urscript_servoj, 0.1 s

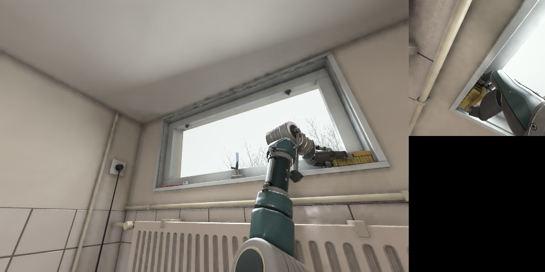R joints 152 39 -12 39 -86 -68 -85, -15 -695 1904, -91 -41 -12, 41 -91 1, 43, tips 15 18 124, 21 76 125, 4 76 125, -12 77 122, -28 78 109. Torso joints 914. Camera 87 -66 1747, 48 -76 44, -85 -53 0
servoj([2.6481, 0.6893, -0.2181, 0.6799, -1.5058, -1.1953, -1.4880])
rq_move(142)
set_thumb([0.015, 0.018, 0.124])
set_index([0.021, 0.076, 0.125])
set_middle([0.004, 0.076, 0.125])
set_ring([-0.012, 0.077, 0.122])
set_little([-0.028, 0.078, 0.109])
set_torso([0.914])

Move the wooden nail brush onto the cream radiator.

servoj([2.6468, 0.6893, -0.2180, 0.6802, -1.5057, -1.1951, -1.4875])
set_index([0.021, 0.075, 0.126])
set_middle([0.004, 0.075, 0.125])
